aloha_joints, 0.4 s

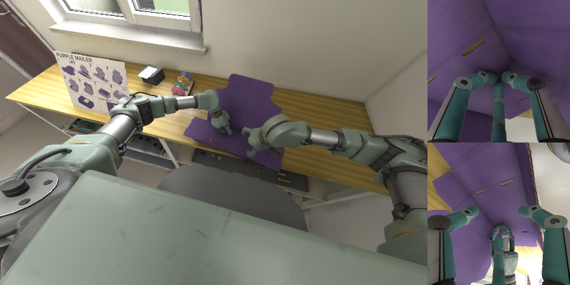R joints 68 31 -91 123 74 -96 4, 451 -62 109, 36 17 -92, -47 88 -2, 74, tips 0 -46 147, 39 22 147, -38 22 147. L joints 62 26 -84 78 97 -69 -123, 544 65 18, 7 -37 -93, 98 -15 13, 11, tips 0 15 147, 10 -6 144, -12 -7 147. Torso joints 420. Base. Head 15 59. Camera 88 17 660, 49 13 -86, 26 -97 0
[1.077, 0.457, -1.469, 1.357, 1.691, -1.201, -2.147, 0.08, 0.000, 0.015, 0.147, 0.010, -0.006, 0.144, -0.012, -0.007, 0.147, 1.184, 0.547, -1.594, 2.139, 1.294, -1.674, 0.073, 0.52, 0.000, -0.046, 0.147, 0.039, 0.022, 0.147, -0.038, 0.022, 0.147, 0.420, 0.000, 0.000, 0.000, 0.261, 1.032]

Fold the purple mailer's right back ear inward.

[1.056, 0.451, -1.472, 1.330, 1.684, -1.191, -2.170, 0.27, 0.000, 0.015, 0.147, 0.047, -0.022, 0.153, -0.013, -0.007, 0.147, 1.212, 0.640, -1.607, 2.076, 1.306, -1.535, -0.446, 0.52, 0.000, -0.046, 0.147, 0.038, 0.022, 0.147, -0.039, 0.023, 0.147, 0.420, 0.000, 0.000, 0.000, 0.259, 1.032]
